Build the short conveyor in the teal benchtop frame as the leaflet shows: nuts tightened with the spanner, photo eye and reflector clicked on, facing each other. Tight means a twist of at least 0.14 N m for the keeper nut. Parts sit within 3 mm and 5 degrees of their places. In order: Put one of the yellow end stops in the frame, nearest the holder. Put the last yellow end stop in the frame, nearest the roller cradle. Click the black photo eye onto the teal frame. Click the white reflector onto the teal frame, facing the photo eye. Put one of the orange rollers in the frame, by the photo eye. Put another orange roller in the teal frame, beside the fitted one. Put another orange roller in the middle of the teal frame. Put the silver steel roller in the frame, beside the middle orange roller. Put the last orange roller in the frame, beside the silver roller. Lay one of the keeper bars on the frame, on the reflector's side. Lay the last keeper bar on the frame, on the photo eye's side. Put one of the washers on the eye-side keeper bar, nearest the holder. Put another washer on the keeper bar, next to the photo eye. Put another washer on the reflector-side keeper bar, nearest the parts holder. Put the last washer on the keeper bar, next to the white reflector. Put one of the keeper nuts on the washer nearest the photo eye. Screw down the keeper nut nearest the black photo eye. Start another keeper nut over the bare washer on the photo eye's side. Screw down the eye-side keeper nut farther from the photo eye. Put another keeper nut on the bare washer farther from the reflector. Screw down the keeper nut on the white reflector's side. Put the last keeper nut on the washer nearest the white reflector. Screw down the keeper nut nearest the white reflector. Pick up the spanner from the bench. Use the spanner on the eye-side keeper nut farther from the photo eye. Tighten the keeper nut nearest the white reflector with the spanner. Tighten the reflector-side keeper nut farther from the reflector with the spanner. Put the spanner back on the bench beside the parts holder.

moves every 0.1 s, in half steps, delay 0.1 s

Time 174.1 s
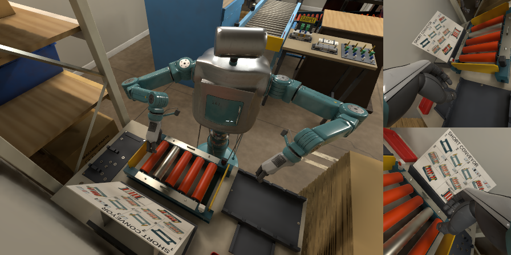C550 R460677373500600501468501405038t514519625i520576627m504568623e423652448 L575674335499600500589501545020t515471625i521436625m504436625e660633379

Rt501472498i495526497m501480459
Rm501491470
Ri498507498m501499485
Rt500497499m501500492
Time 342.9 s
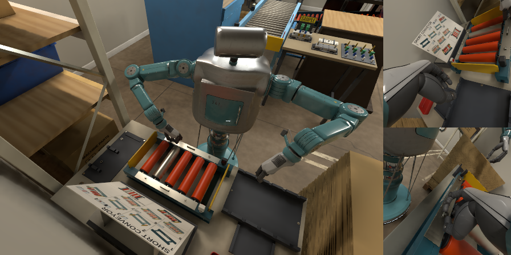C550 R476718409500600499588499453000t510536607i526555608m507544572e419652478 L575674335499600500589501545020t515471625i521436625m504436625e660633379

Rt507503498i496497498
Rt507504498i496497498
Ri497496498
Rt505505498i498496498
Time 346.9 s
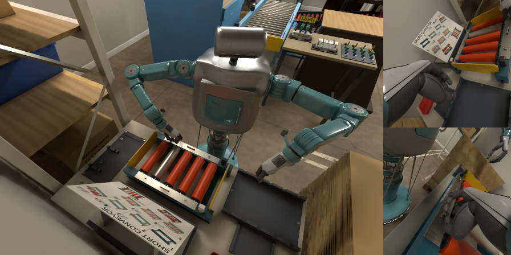C550 R476718409500600499588499453000t512536606i525555608m507544572e419652478 L575674335499600500589501545020t515471625i521436625m504436625e660633379

Rt506504498i496497498
Rt506504498
Rt505505498
Rt503499499i499501499
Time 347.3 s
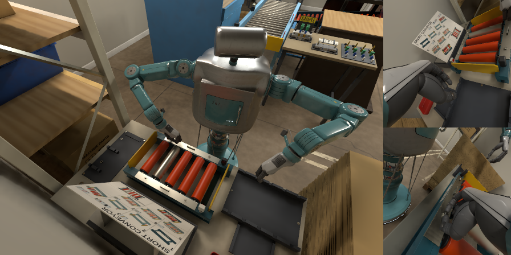C550 R475718408500600499588499453001t517534607i520557609m507544572e419652478 L575674335499600500589501545020t515471625i521436625m504436625e660633379

Rt503499499i499504500
Rt502498499i499505500
Rt499498500i501503500
Rt494499500i506501500
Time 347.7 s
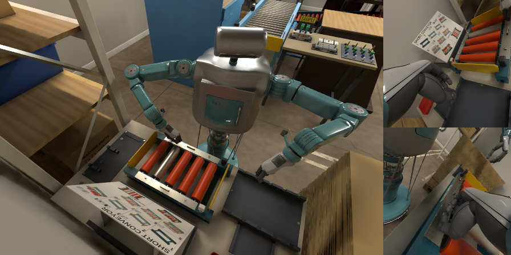C550 R476718409500600499588499453005t520532606i518560608m507544572e419652478 L575674335499600500589501545020t515471625i521436625m504436625e660633379

Rt489501500i509498500
Rt489503500i509497500
Rt493503500i504496500
Rt500505499i500494499
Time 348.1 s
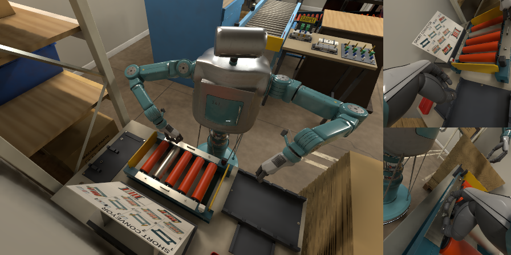C550 R476718409500600499588499453005t510532606i527560609m507544572e419652478 L575674335499600500589501545020t515471625i521436625m504436625e660633379

R500502500t504506499i497493498
Rt505507499i496493498
Rt505504499i497496498
Ri497497498
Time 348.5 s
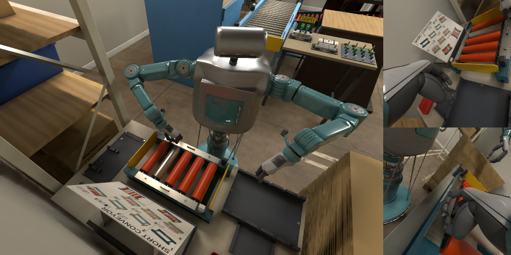C550 R476718409500600499588499453000t510536606i527554608m507544572e419652478 L575674335499600500589501545020t515471625i521436625m504436625e660633379

Rt505503498i496497498
Rt506503498i496497498
Rt507503498i496497498
R500500500t507504498i497497498
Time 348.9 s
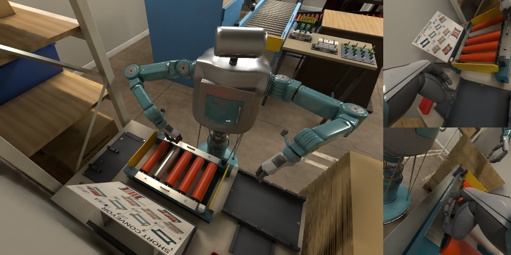C550 R476718409500600499588499453000t512535606i524555608m507544572e419652478 L575674335499600500589501545020t515471625i521436625m504436625e660633379

Rt506504498i496497498
Rt505504498i498496498
hold
Rt503499499i500502500
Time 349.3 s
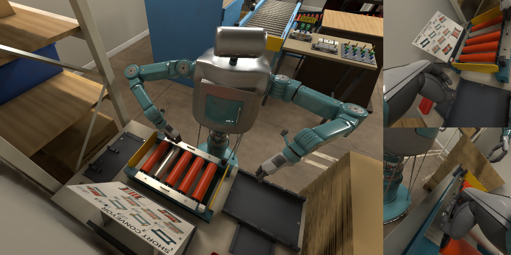C550 R475718408500600499588499453002t518534607i519557608m507544572e419652478 L575674335499600500589501545020t515471625i521436625m504436625e660633379

Rt502498499i499505500
Rt501498499
Rt496499500i503503500
Rt491500500i508499500
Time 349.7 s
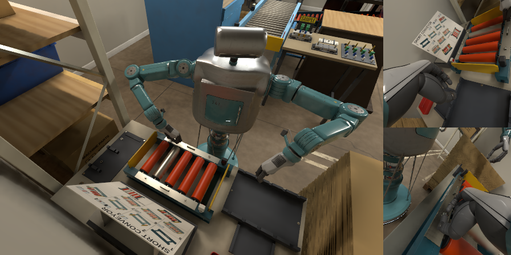C550 R476718409500600499588499453006t520532606i518561608m507544572e420652478 L575674335499600500589501545020t515471625i521436625m504436625e660633379

Rt488502500i510497499
Rt491503500i507496500
Rt497504500i502495499
Rt503506499i498493499
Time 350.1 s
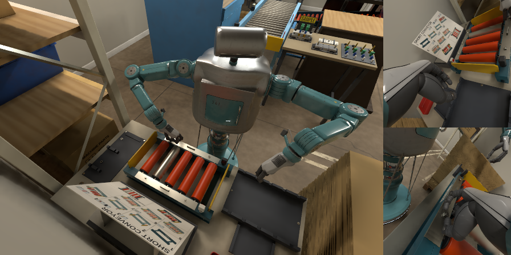C550 R476718409500600499588499453004t509533606i528559608m507544572e420652478 L575674335499600500589501545020t515471625i521436625m504436625e660633379

Rt505507499i496493498
Rt505505499
Ri497496498
Rt505503498i497497498
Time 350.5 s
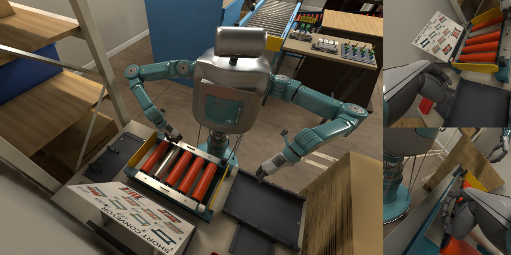C550 R476718409500600499588499453000t510537606i526554608m507544572e419652478 L575674335499600500589501545020t515471625i521436625m504436625e660633379

Rt506503498i496497498
Rt506503498i495497498
Rt506503498i495497498
Rt506504498i496497498
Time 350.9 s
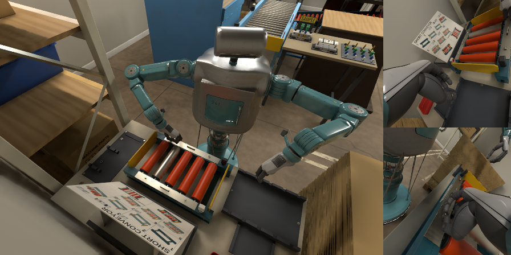C550 R476718408500600499588499453000t513535607i523556608m507544572e419652478 L575674335499600500589501545020t515471625i521436625m504436625e660633379

Rt506504498
hold
Rt503499499i500501499
Rt502498499i499504500
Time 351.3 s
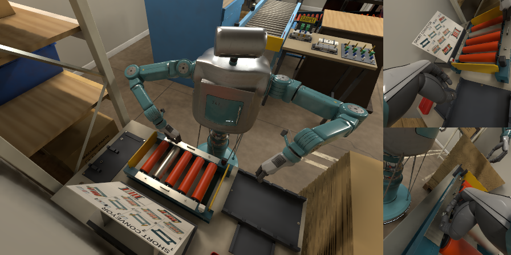C550 R475718408500600499588499453002t518534607i519557609m507544572e419652478 L575674335499600500589501545020t515471625i521436625m504436625e660633379

Rt502498499i499505500
Rt498499500i501503500
Rt493500500i507501500
Rt489501500i510497500
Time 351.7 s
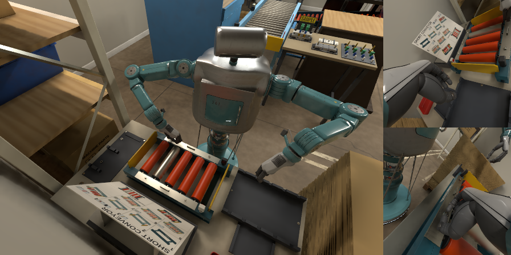C550 R476718409500600499588499453006t520532606i518562608m507544572e420652478 L575674335499600500589501545020t515471625i521436625m504436625e660633379

Rt489502500
Rt494503500i503495500
Rt500505500i499494499
Rt504507499i496493498
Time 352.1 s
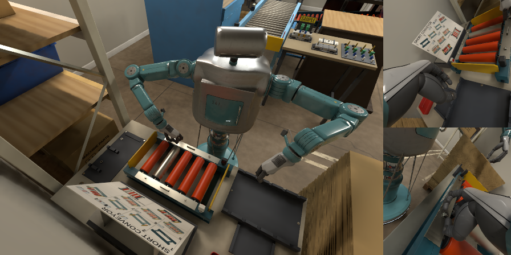C550 R476718409500600499588499453003t508533606i528558608m507544572e420652478 L575674335499600500589501545020t515471625i521436625m504436625e660633379

Rt505506499
Rt505504499i497496498
hold
Rt505503498i497497498
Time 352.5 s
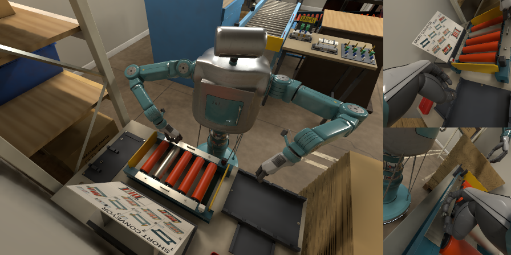C550 R476718409500600499588499453000t510536607i526555608m507544572e419652478 L575674335499600500589501545020t515471625i521436625m504436625e660633379

Rt506503498i496497498
Rt507503498i496497498
Rt507504498i496497498
hold
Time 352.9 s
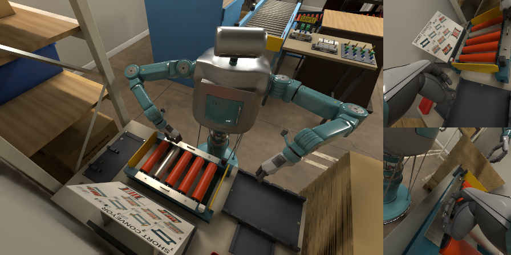C550 R476718408500600499588499453001t514534607i522556609m507544572e419652478 L575674335499600500589501545020t515471625i521436625m504436625e660633379

Rt505505497i498496498
Rt503500499i499500500
Rt503499499i499503500
Rt502498499i499505499
